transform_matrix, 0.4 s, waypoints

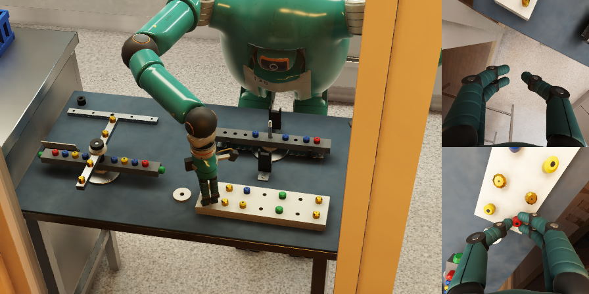R 628 -106 42, 0 0 -100, 88 47 0, 8, tips 0 -13 146, 12 12 147, -12 12 147. L 555 296 152, 4 0 -100, -94 -34 -3, 19, tips 0 19 145, 12 -17 147, -12 -17 146. Base. Camera 1830 212 1303, -73 -17 -66, -19 98 -4
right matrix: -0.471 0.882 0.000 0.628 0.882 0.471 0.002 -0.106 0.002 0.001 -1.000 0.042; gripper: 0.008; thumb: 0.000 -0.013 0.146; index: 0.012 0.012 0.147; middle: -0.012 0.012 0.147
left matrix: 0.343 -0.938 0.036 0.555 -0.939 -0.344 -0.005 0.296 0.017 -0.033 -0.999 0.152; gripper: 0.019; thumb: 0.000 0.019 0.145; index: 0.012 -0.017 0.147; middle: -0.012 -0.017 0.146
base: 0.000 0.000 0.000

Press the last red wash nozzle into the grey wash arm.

right matrix: -0.425 0.905 0.008 0.610 0.905 0.425 0.001 -0.106 -0.002 0.007 -1.000 0.069; gripper: 0.000; thumb: 0.000 -0.001 0.140; index: 0.012 0.003 0.143; middle: -0.012 0.004 0.143
left thumb: 0.000 0.018 0.145
